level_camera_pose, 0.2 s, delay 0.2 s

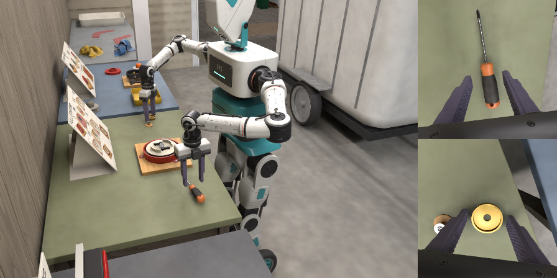R -324 869 1778, 0 100 0, 28 0 96, 72. L -62 827 1123, 0 100 0, 91 0 42, 56. Base. Camera 1745, 0 50 87, 100 0 0
R419717694500600500528500596072 L484707531500600500591500542056 B500500500

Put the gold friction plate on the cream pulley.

R419717694500600500528500596044
